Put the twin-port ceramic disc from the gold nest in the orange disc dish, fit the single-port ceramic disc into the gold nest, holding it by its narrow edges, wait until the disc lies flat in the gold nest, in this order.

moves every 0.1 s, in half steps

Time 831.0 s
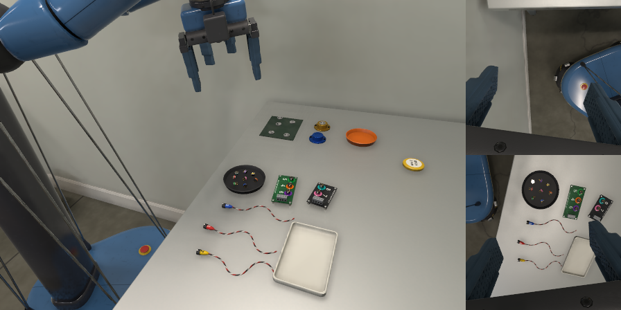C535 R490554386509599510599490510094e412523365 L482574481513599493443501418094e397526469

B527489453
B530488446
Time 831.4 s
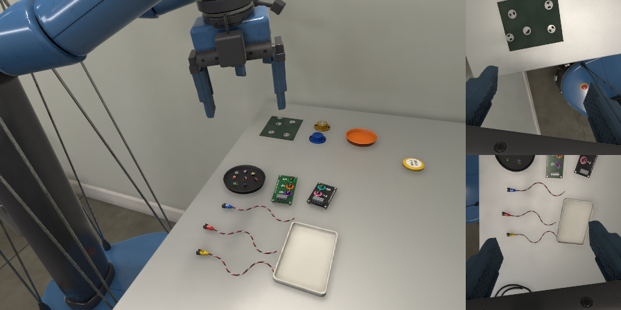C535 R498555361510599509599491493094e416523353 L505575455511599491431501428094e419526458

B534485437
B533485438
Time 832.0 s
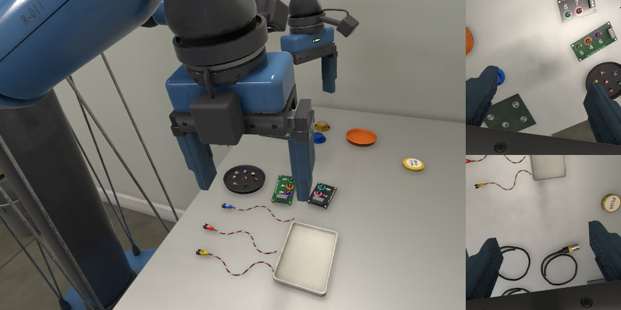C535 R499555317512599506594491467094e418523331 L531575406508599489414501449094e449526432

B518493466
B514495475
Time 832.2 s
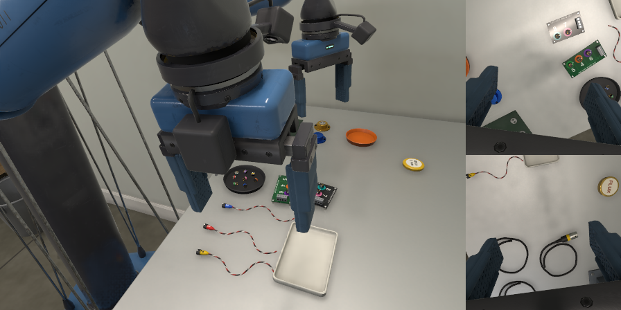C535 R498555308512599506592491462094e418523327 L535575396507599489411501454094e454526426

B508497485
hold
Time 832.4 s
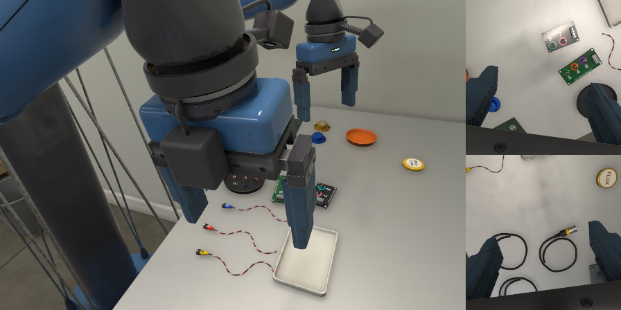C535 R497555304512599505591491459094e418523325 L536575390507599489410501456094e457526423

hold
L500504521497496498462
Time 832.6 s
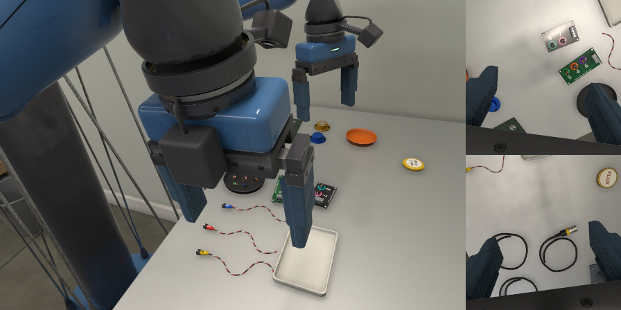C535 R496555304513599505591491459094e418523325 L536575391507599488410501456094e456526423

L502510536495490497500
L505518551493484496500
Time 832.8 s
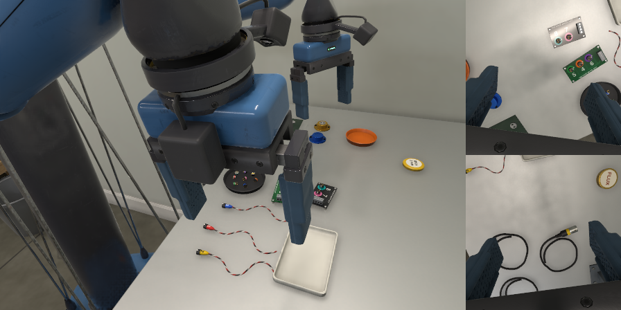C535 R496555305513599505591490459094e418523325 L536576396509599486412501452093e454526425

L507524567490478494500
L508528578486474492500
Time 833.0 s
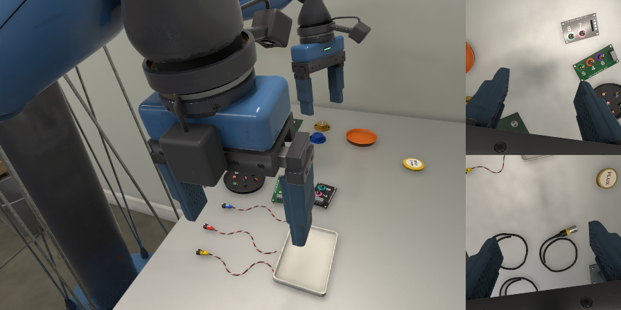C535 R497555304513599505591491459094e418523325 L537579404513598482417501444064e451527426

L507528583485470489500
L507528583486468487500
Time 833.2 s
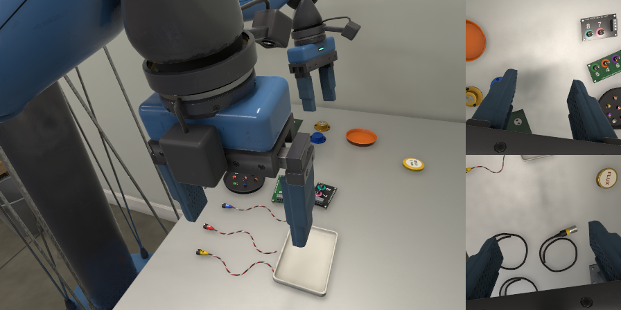C535 R497555304513599505591491459094e418523325 L538582414520596478425501434056e447527426

L507528583486468487500
L508528581487470486500
